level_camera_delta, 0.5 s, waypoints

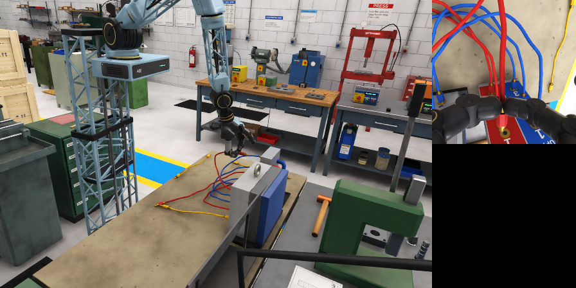R 129 547 1173, 34 93 15, 49 -31 82, 0, tips 0 -15 158, 30 95 176, 0 9 161, -30 95 176. Base. Camera 746, 2 40 92, 100 -5 0

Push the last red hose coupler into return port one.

R538531488501495499499t500509495i500500500m500485491r500500500 B500500500
